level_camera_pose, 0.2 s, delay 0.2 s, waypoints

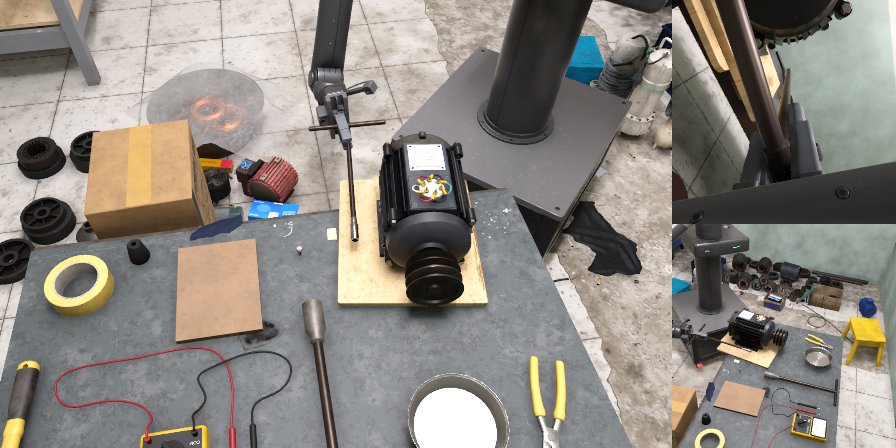R 11 811 877, 21 -1 -98, -8 -100 0, 11. Camera 871, -1 78 62, 100 1 0
R503703469521499402492400500011

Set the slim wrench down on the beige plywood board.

R503707463521499402496400500000
